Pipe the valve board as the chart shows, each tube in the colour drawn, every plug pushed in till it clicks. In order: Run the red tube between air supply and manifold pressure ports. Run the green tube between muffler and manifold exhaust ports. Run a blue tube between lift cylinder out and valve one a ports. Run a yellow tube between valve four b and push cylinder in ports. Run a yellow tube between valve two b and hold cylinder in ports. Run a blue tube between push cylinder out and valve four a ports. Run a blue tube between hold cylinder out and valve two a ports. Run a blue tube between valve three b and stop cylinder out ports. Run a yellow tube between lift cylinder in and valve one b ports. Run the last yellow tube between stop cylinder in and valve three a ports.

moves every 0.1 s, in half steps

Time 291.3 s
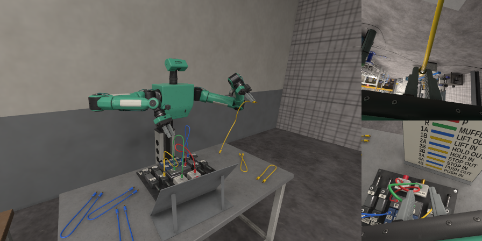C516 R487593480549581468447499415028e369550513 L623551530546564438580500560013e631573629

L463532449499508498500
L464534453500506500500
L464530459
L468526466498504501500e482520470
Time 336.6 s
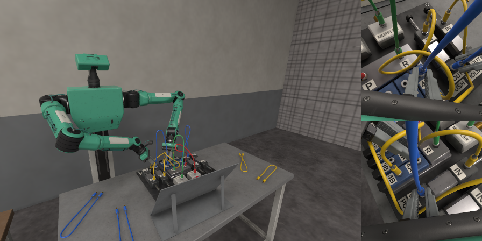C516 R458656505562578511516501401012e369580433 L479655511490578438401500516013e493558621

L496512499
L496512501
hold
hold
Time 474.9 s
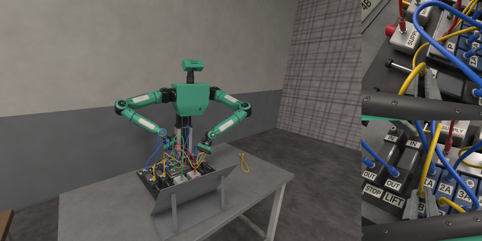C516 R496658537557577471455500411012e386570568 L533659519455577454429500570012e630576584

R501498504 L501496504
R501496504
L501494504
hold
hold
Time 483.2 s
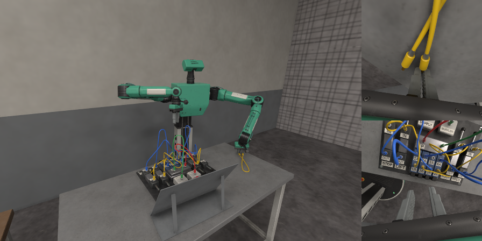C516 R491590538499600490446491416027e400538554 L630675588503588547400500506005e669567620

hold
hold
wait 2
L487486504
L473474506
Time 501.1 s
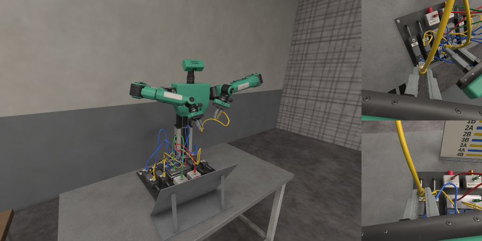C516 R535598526539583459428500431012e426533539 L563584540465592484406465499013e653518608

R407456483505496494500 L471514482475528495500e483506478
R404464482505496496500 L471514480475526495500
R404476480503494497500 L469516480475526495500
R401492479501494496500 L468520479475528495500
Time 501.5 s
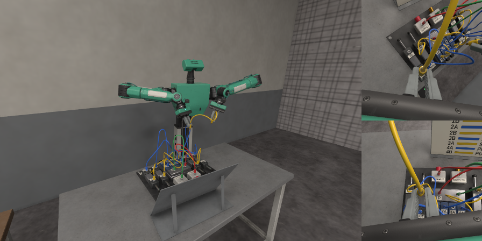C516 R514591522543582463431504428012e401536553 L556587536465590475408471524013e650519604

R401508479501496496500 L464528473475528495500
R404524480499496498500 L462538472474526496500
R412542481497496499500 L464554473474526496500e477528467
R424560484497496499500 L470568478474526496500e480534469
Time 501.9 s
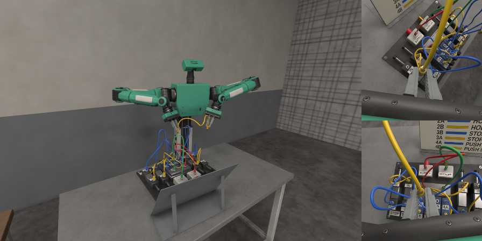C516 R493599517547581464433505426012e384546570 L548598529462586465414481547013e645524597

R442576489496496499500 L483586486478524496500e487546473
R462590493496496499500 L494598495480520498500e495558476
R482598497494496500500 L500604500480518498500e498566480
R494602502494496500500 L501604502480518498500e499570484
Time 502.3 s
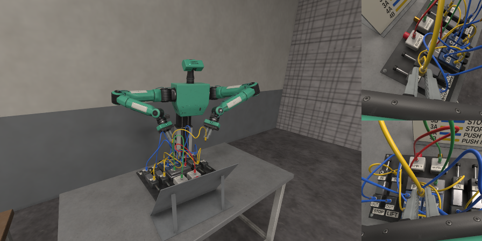C516 R486619515548579462436502423012e379552577 L546619527458581459422491562013e643535592

R499604503494498500500e513518475 L501604502482518497500
R499602503495498497500e518512469 L501602502484516497500
R499596504496498499500 L501596502489510497500
R499586504 L501586502494506500500
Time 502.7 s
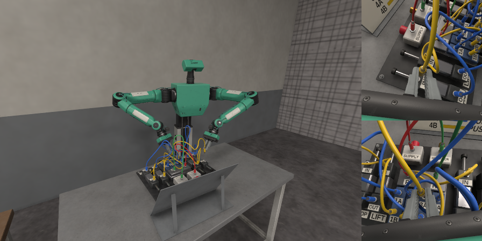C516 R485641515549578460437500422012e382556572 L546641527456578456429499570012e643553589

R501566504 L501564502
R503544503 L501544504
R501520502 L501522504
R501506504
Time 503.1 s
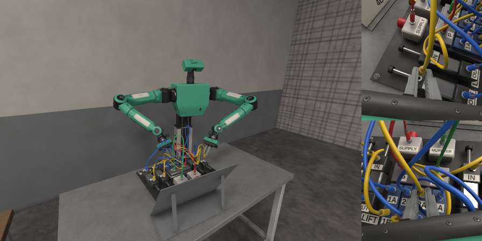C516 R485649515549578460437500422012e385560568 L546650527455578456429500571013e643563589

hold
hold
hold
hold
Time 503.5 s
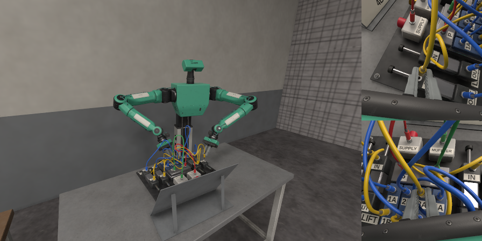C516 R486649515549578460437500422012e385560568 L546650527455578456429500571013e643563589

R503498501
R505498503
hold
hold
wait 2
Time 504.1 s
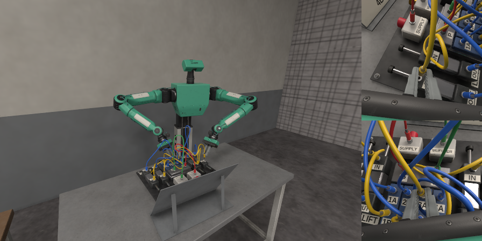C516 R486649515549578460437500422012e385560568 L546650527455578456429500571013e643563589

R503508501 L504508505497500503500
R504520501 L506516506494500506500
R506522500 L508520506492500507500
R504518501 L506518506494500506500
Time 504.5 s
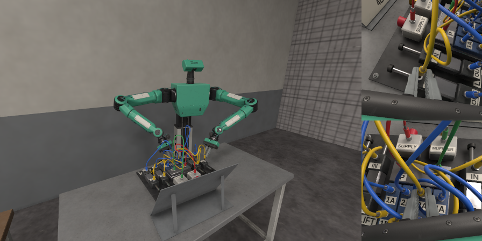C516 R487653515548578460437500422012e386562567 L546653528453575453429500571013e645569592

R503514501 L504516505495500504500
R501512502 L501514504
R501512502 L501512502
R501512502 L501510502
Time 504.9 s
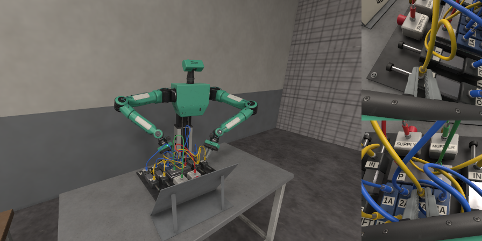C516 R487655515549578460437500422012e387563566 L547656528452573451429501571013e646574594

R501510502 L501512502
hold
hold
hold
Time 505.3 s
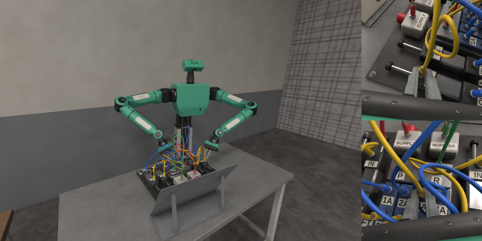C516 R487656515549578460437500422012e387563566 L547657528452573452429500571013e646575594

hold
R501508502 L501504502
R501514502 L501508502
R503516501 L500514500
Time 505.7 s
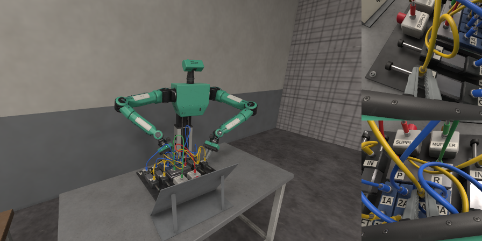C516 R487657515549578460437500422012e388564565 L547658528452573451429501571013e646575595

R503518501 L500518500
R501520502 L500518500
R501522502 L500520500
L500516500
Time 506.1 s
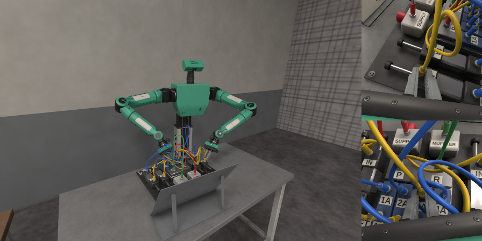C516 R487658515549577460437500422012e388565565 L547659528451572451430501571013e646577595

hold
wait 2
R503508501 L500508500
R503502501 L500504500e493490492
R503498501 L500500500e493488492
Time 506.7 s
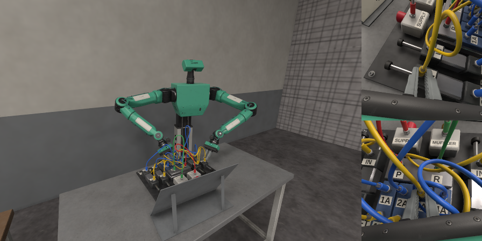C516 R487658515549578460437500422012e388565565 L547659528451572451430500571013e646576595

R501496502 L500496500e496490495
R501494502 Le497496497
hold
hold
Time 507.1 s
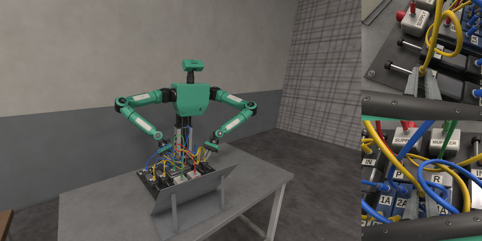C516 R487658514548578461437500422012e388564565 L547659528452573452429500571013e646575594

R503494501497500499515 L501496502498500501515
hold
hold
hold
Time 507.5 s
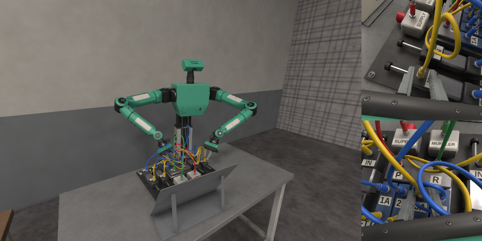C516 R486658514549578460437500422026e388564565 L547659528452573452430500571028e646576594

R499490511 L506492506
R489476518 L513480515
R480454523 L522466523
R475434529 L528452529
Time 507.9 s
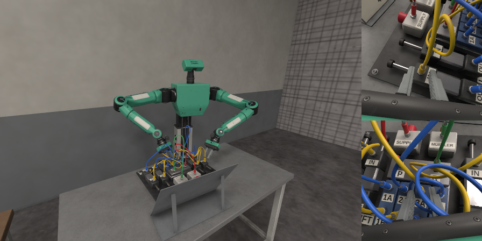C516 R484653516549577460437500422027e384562569 L549655530452573452429500571028e649573597

R479418526 L521436527e524444511
R488406514 L512422517
R493402504503502501500 L508416512501502497500
R494402502503504503500 L509416516503504495500
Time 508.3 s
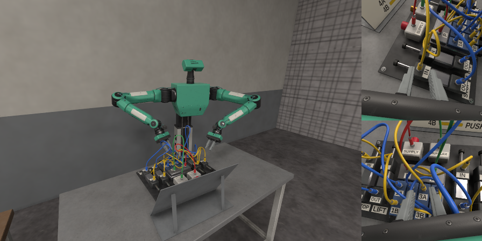C516 R481634519548578460436500423027e377556580 L552639534452573452430501571028e654560599

R495400504 L511416522503506495500
R496398508501502502500 L512416526502508493500e501398510
R496398508501504504500 L513416527502508493500e498396515
R495400504503504503500 L510414526502508493500e496398520
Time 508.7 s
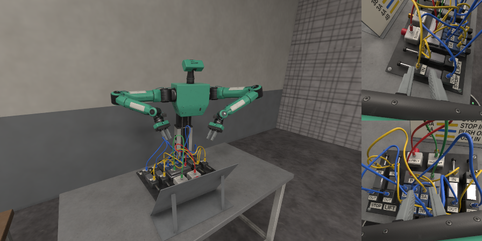C516 R479613520546579460434500425027e374554586 L555621539453576455433503575028e655539602

R502402499 L510416524502508493500e495404525
R515404493503502501500 L510416524502508493500e494410529
R530410482503500503500 L512418524502506493500e496424533
R548418472503498503500 L512418526500506494500e500434540
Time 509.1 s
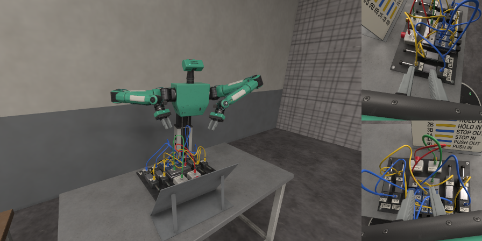C516 R482592518544581461433501425027e376550583 L557603544455579458438505578028e655520609

R557430468503496501500e545452429 L512422524501506496500e504450539
R559442469503496501500 L509430522503506495500e506466534
R550454474501496502500 L507444517503506495500e505478524
R536468482 L504460513
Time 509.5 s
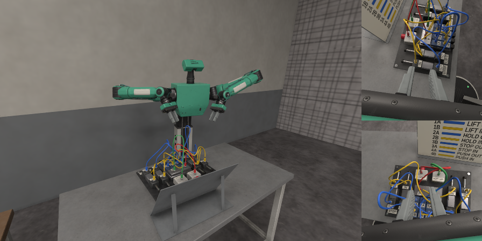C516 R493580511544582464436501423027e385541570 L559588548456581461441507581028e656511616

R522480489500498500500 L503474510499502498500
L500488506
hold
hold
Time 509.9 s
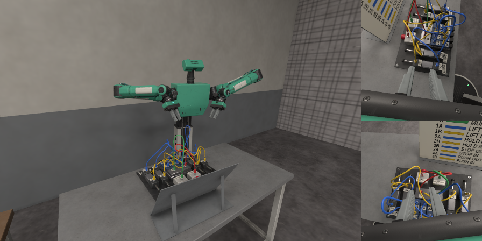C516 R496577509544583465436501423027e387539567 L559584548456581461442507581028e656510618

hold
hold
hold
R501498504 L503500503
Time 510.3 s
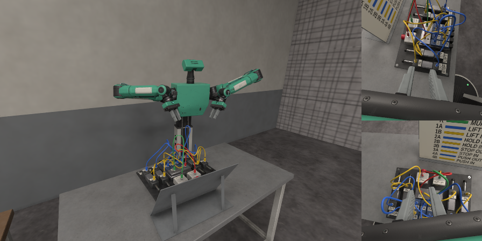C516 R496577509544582465436501423027e387539567 L559585548456581461442507581028e656510618

hold
hold
hold
hold
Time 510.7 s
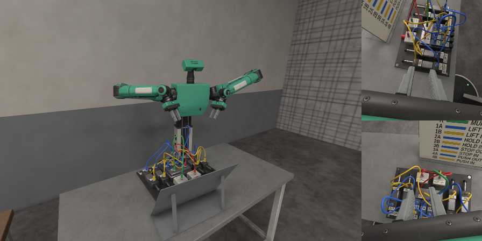C516 R496577509544582465436501423027e387539567 L559585548456581461442507581028e656510618

done
